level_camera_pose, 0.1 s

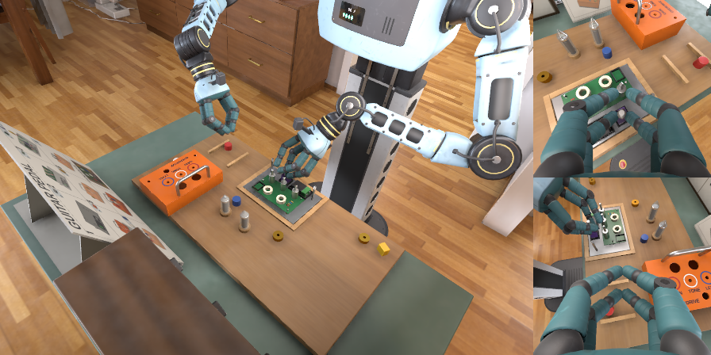R -77 532 706, 39 77 -51, -80 1 -60, 0, tips 19 -6 130, 19 7 131, -19 6 130, -19 -7 130. L 76 591 627, -65 73 -21, -30 1 95, 8, tips 19 12 131, 19 -12 131, -19 -13 131, -19 12 131. Base. Camera 665, 4 71 71, 100 -5 0
R481633426539577449420501440000t500500500i500500500m500500500r500500500 L519648407435573479470501595008t500500500i500500500m500500500r500500500 B500500500

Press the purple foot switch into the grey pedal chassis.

R481633427t500501499i500497498m500497498r500503499 L519648407435573478470501595009m500503499r500500501
